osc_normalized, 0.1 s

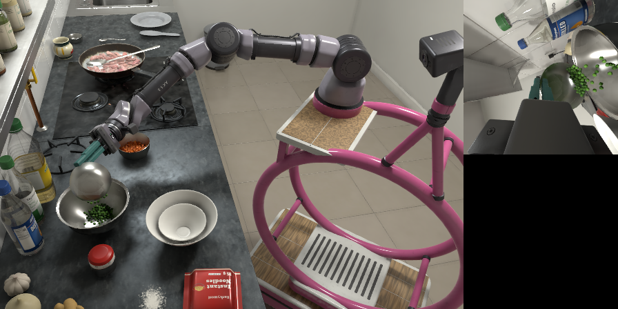R 635 725 193, -27 96 4, -49 -10 -87, 4. Camera -65 1143 871, 39 -65 -65, -84 -54 4

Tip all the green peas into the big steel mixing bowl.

[0.013, -0.009, -0.004, 0.038, 0.032, -0.002, 1.00]
